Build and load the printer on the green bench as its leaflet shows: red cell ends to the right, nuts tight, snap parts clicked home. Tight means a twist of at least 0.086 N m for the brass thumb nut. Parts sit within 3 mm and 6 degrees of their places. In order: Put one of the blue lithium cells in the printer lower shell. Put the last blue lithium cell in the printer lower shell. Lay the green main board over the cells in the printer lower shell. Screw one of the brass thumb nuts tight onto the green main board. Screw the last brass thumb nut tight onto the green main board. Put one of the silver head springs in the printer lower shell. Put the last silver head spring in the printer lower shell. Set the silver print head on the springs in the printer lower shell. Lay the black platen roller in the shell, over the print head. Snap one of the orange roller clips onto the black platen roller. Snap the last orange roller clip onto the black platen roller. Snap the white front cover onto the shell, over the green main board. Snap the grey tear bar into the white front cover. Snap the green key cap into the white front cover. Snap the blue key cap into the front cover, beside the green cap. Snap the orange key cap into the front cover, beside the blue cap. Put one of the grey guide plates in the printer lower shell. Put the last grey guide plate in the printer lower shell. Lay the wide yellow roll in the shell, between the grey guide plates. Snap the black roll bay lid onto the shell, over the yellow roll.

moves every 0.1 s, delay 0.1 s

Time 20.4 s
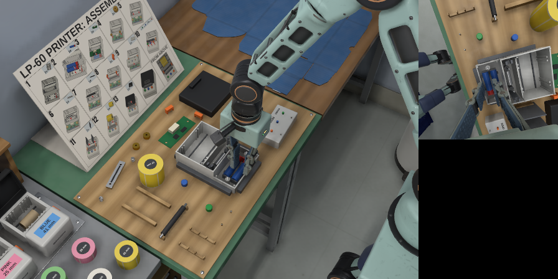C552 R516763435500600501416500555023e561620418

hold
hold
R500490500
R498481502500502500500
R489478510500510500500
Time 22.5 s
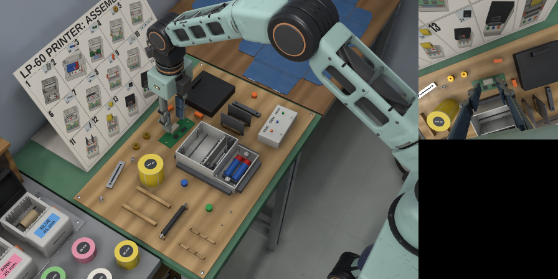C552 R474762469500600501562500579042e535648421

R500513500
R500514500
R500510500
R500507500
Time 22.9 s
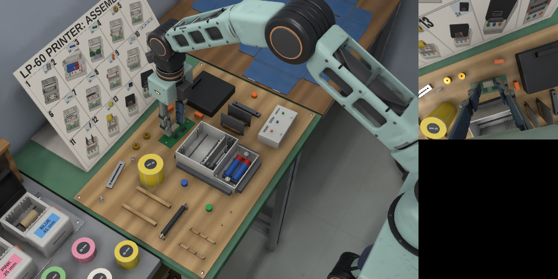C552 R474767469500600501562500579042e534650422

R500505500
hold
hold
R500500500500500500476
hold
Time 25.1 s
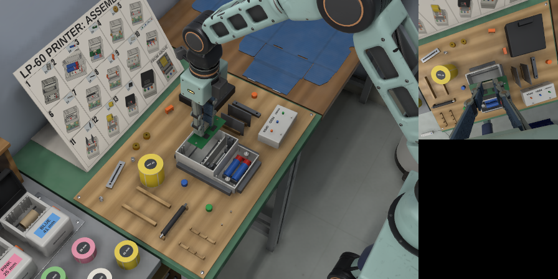C552 R496747450499600501558500582027e551621409

R535520470499497499500
R523524480
R511522490
R504514497
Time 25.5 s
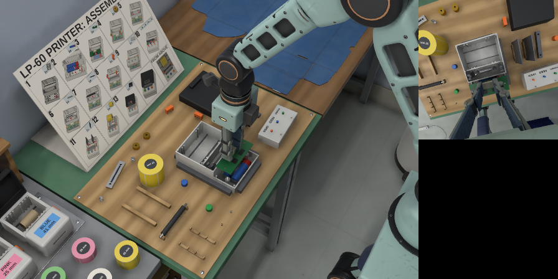C552 R511755438500600500555500583027e555616405

hold
R500500500
hold
hold
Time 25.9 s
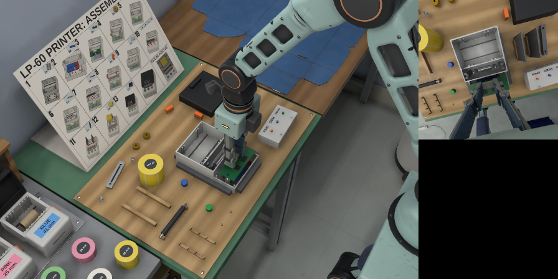C552 R512758437500600500555500583027e554617406

hold
R500503500
R500506500
R500507501
R500506501
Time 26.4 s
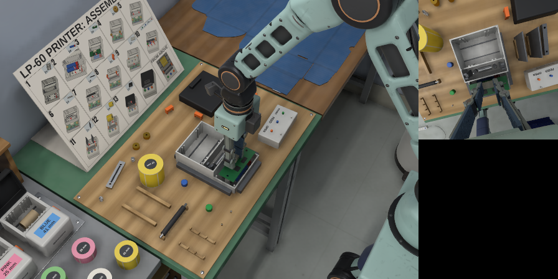C552 R512760437500600500555500583027e553618407

R500506500
R500506500
R500504500
hold
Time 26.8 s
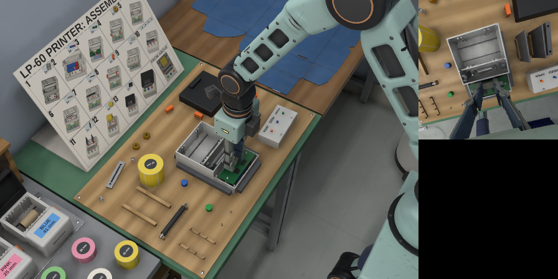C552 R512762438500600500555500583027e552620408

hold
R500501500500500500510
R500501500500500500509
hold
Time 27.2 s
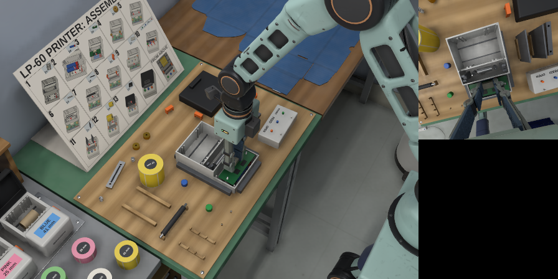C552 R511763438500600500555500583033e551620408

hold
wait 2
R500491500
R498481501500499500500
R487477506500495500500
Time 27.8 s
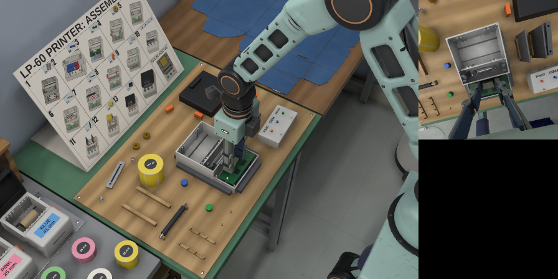C552 R511761438500600500555500583036e552619408

R474479512500489500500
R460488519500482500500
R452496524500476500496
R449501525500472500500
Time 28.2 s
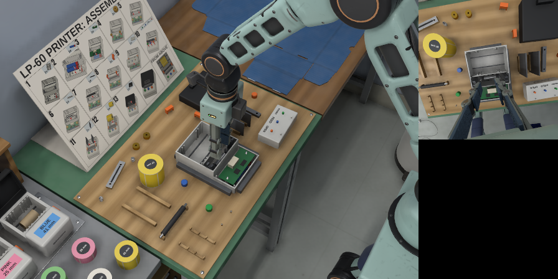C552 R501753442500600500541500591036e552620408

R449501525501469500496
R450501524501469501500
R449502525500469501500
R451508525500472501500
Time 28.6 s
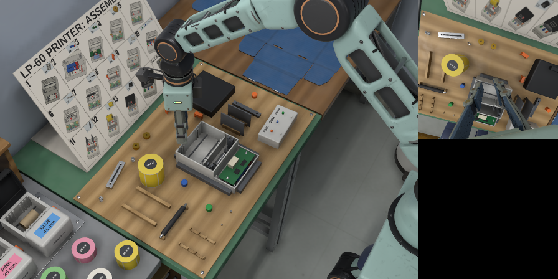C552 R478753453501600500496500600030e542635417

R452514523501474502500
R466520516501481502500
R482522509501488501500
R492514503
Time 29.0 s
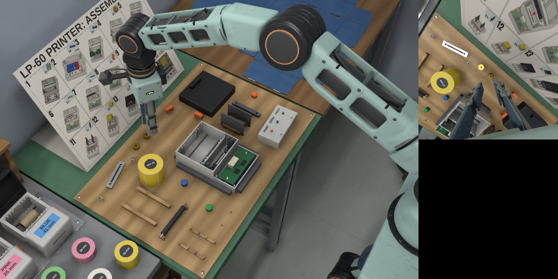C552 R459759462502600500459501591030e531658423

R497505501501499502500
hold
hold
R500505500500500500500
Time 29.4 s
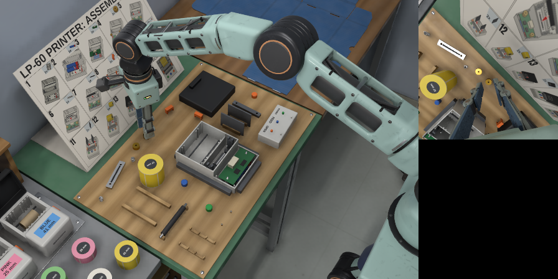C552 R457762463500600500454500589030e530662424

R500511500
R500512501
R500510500
R500508500
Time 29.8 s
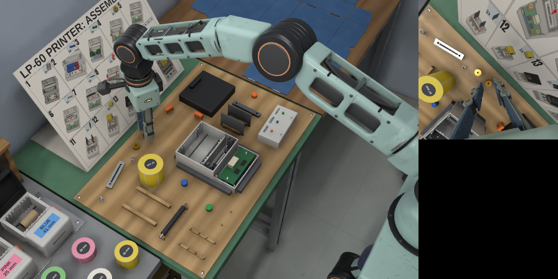C552 R457766463501600500454500589030e529664424

R500505500
R500502500
hold
R500500500500500500482
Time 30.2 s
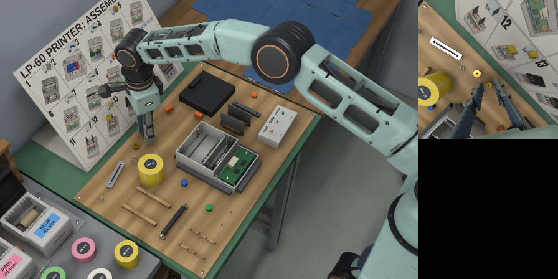C552 R457768463500600500454500589030e529665424

hold
hold
hold
hold
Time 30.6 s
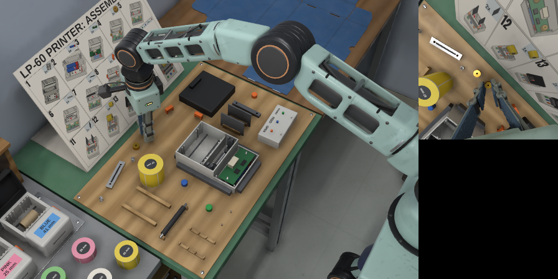C552 R457768463500600500454500589017e529665424

hold
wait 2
R500492499
R502482498500499500500
R509471494500496500500
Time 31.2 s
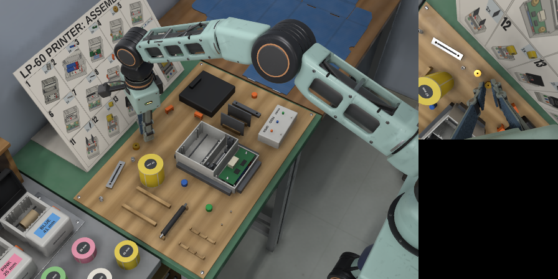C552 R457766463500600501454500589017e529664424

R517467488500492500500
R527470480500483500500
R535477474500474499500
R539485471499469499500
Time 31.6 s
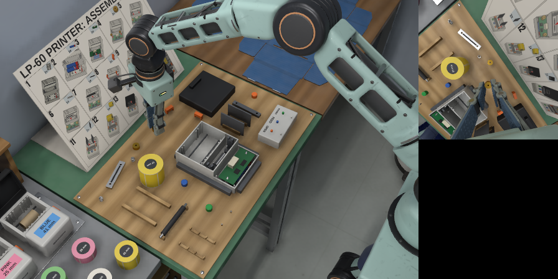C552 R467753456499600501438499578017e536646422

R540492471499466499500
R539497471499465499500
R539499471500465499500
R539501471500465499500
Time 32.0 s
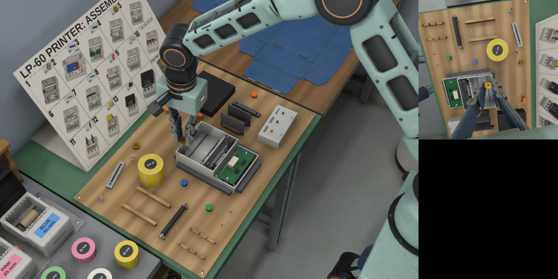C552 R484750444500600501407499537017e550629420

R540502471499465499500
R540506472499467499500
R538512473500470499500
R527517480500478499500
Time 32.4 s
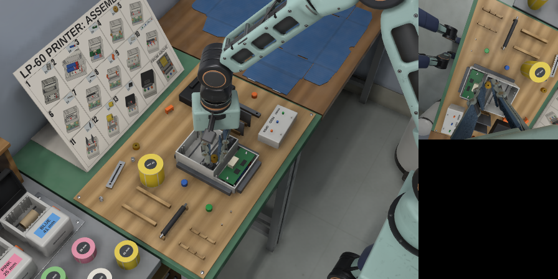C552 R502752431500600501401500486017e561620418

R514518490499487499500
R506513496499494499500
hold
hold
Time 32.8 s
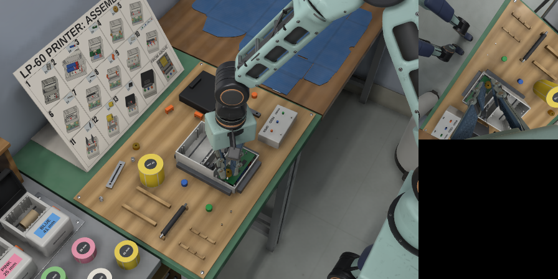C552 R508758427501600500405501468017e563620419

hold
R499504500
R499507500
R500506500
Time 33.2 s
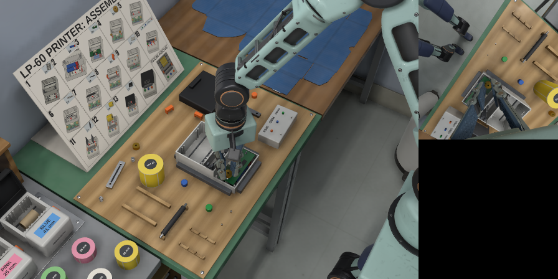C552 R508759427501600500405501469017e562620419

R500504500
R500504500
R500504500
hold
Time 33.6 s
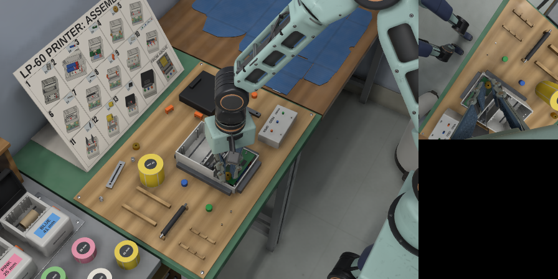C552 R508761427501600500405501469017e561621420

hold
hold
R500501500500524500500
R500502500500549500500
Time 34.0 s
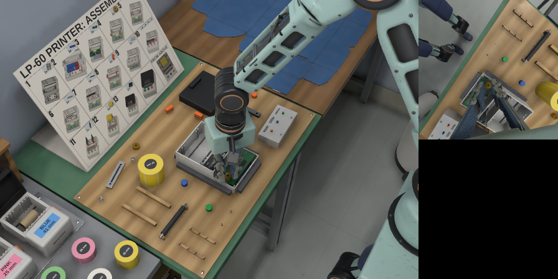C552 R508761427501600500404501473017e560622420

R500502500500558500500
R500502500500558500500
R500502500500558499500
R500502500500559499500
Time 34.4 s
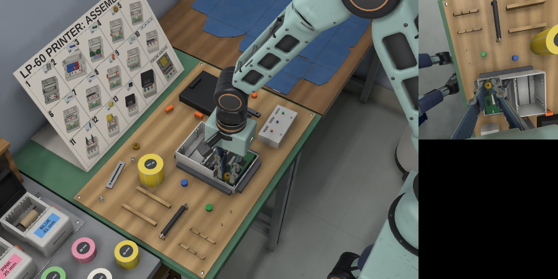C552 R508761427500600500417500556017e557619413

R500502500500559500500
R500502500500559500500
R500502500500559499500
R500502500500558499500
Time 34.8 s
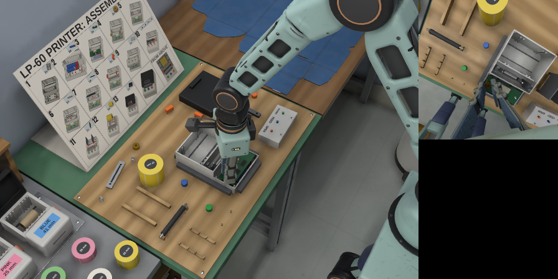C552 R508761427500600500492500600017e552618406

R500502500500559499500
R500502500500560500500
R500502500500560500500
R500502500500558499500
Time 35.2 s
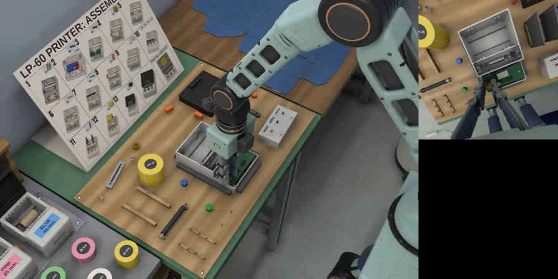C552 R508761427500600500572500569017e547618398

R500502500500559499500
R500502500500558499500
R500502500500558500500
R500502500500559500500
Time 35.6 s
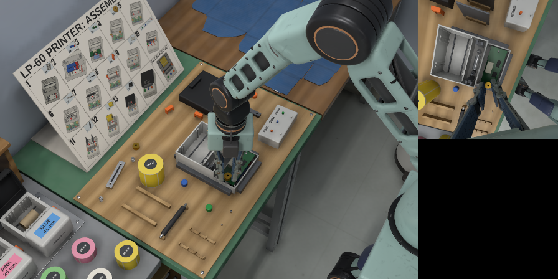C552 R507761427500600500599500488017e543619390

R500502500500559499500
R500502500500559499500
R500502500500558499500
R500502500500555499500
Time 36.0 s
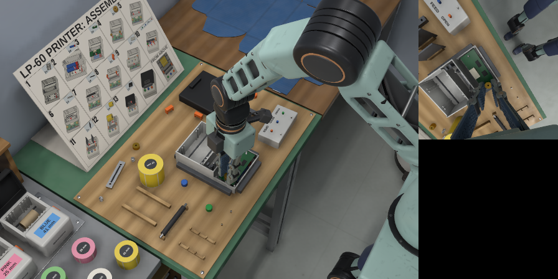C552 R507761427500600500553500415017e538621383

R500502500500535499500
hold
R500502499500502500500
hold
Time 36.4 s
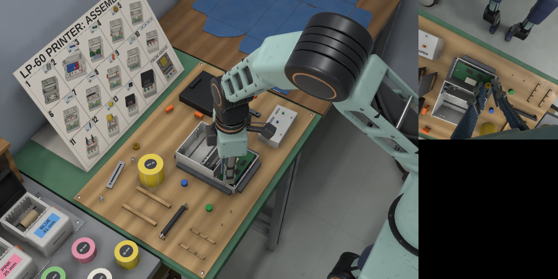C552 R507761427500600500514500401017e535624377

R500500500
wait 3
R500500500500500500510
R500500500500500500509
hold
